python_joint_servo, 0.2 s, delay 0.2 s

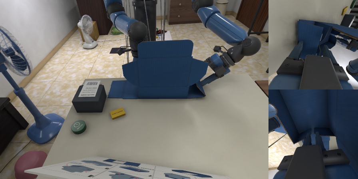R joints -23 17 79 0 -96 -63, 506 -34 873, 1 0 -100, 100 -8 1, 19. L joints 22 23 56 42 -100 -25, 518 234 864, -3 -73 -69, -3 -68 73, 71. Torso joints 769. Base. Camera 1109 -7 1323, -75 -8 -65, -4 100 -8
right.servo_j([-0.403, 0.301, 1.382, -0.003, -1.678, -1.091])
right.gripper.move(0.019)
left.servo_j([0.385, 0.406, 0.971, 0.735, -1.739, -0.443])
left.gripper.move(0.071)
torso.move(0.769)
base.move(0.000, 0.000, 0.000)

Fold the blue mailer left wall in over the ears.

right.servo_j([-0.402, 0.302, 1.380, -0.003, -1.676, -1.092])
left.servo_j([0.382, 0.407, 0.967, 0.741, -1.738, -0.443])
left.gripper.move(0.070)
